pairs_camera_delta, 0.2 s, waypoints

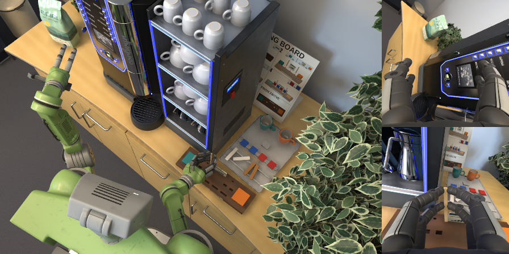R 83 129 1483, 62 -53 58, 78 42 -46, 2, tips 18 -8 146, 18 10 146, -18 10 146, -18 -8 146. L -467 -222 1300, -8 -60 80, 45 -74 -51, 126, tips 18 74 147, 18 -74 147, -18 -74 147, -18 74 147. Base. Camera 1493, -2 -45 -89

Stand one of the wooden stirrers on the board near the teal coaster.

R: position x=-12 y=-14 z=+17 rotation rx=+3.1 ry=+2.9 rz=-0.4 grip=-2 thumb thumb_x=+0 thumb_y=+15 thumb_z=-7 index index_x=+0 index_y=-22 index_z=-11 middle middle_x=+0 middle_y=-23 middle_z=-12 ring ring_x=+0 ring_y=+23 ring_z=-13 | L: position x=+0 y=+0 z=+0 rotation rx=+0.1 ry=+0.0 rz=+0.0 | base forward=+0 left=+0 turn_left=+0.0
